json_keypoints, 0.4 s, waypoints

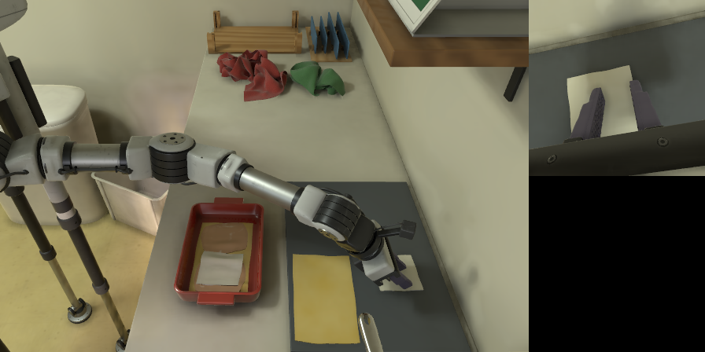R 995 340 915, 54 38 -75, 57 -82 0, 31. Base. Camera 1047 -235 1604, -42 64 -65, 84 55 0
{"arm": {"points": [929.6, 294.9, 1004.8, 980.2, 361.4, 914.9, 1009.5, 319.3, 914.9]}, "base": [0.0, 0.0, 0.000]}

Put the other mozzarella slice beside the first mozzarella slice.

{"arm": {"points": [929.3, 293.6, 990.2, 982.4, 356.5, 900.5, 1006.3, 322.9, 900.5]}, "base": [-0.2, 0.1, 0.000]}
